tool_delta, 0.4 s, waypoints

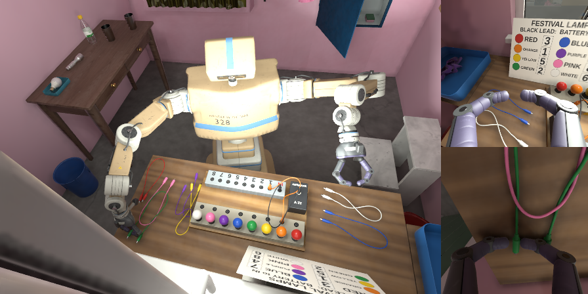R -485 1049 369, -8 98 -19, 90 -1 -44, 16, tips 0 -17 129, 0 16 130. L 364 808 413, 3 54 -84, -100 0 -3, 17, tips 0 17 130, 0 -16 131. Base. Camera 1048, -8 80 60, 99 10 0

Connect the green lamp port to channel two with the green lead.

R501500501500500500489t500506500i500493500 L500500500500500500500t500500500i500500500 B500500500
